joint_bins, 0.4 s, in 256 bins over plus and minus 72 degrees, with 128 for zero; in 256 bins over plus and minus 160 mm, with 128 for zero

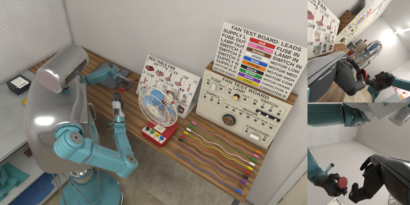R joints 52 9 -103 93 -115 -50 138, 310 207 227, 41 91 -2, -22 12 97, 30, tips 16 16 107, 16 78 108, 6 44 74. L joints -7 35 21 100 125 -84 11, 332 275 213, -33 -94 2, -94 33 5, 2, tips 18 -33 107, 20 -55 109, 7 -45 63. Torso joints 348. Base. Camera 236 -894 1281, 18 68 -71, 97 -23 2

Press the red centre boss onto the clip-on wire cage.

128 127 128 127 128 128 128 80 128 128 128 128 128 128 128 128 128 131 120 123 134 129 128 119 0 128 128 128 128 128 128 128 128 128 128 128 128 128
